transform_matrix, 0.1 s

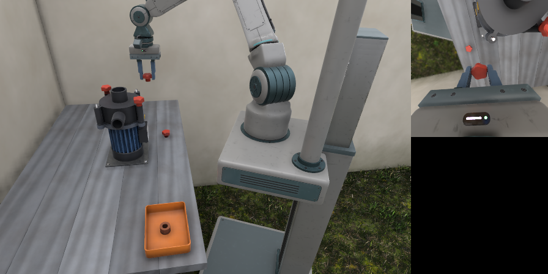R 551 -118 1042, 0 0 -100, 95 32 0, 36. Base. Camera 32 814 1401, 24 -82 -52, -96 -29 2
matrix: -0.317 0.948 0.000 0.551 0.948 0.317 0.001 -0.118 0.001 0.000 -1.000 1.042; gripper: 0.036
base: 0.000 0.000 0.000

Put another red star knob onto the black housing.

matrix: -0.730 0.683 0.000 0.570 0.683 0.730 0.001 -0.057 0.001 0.001 -1.000 1.069; gripper: 0.027
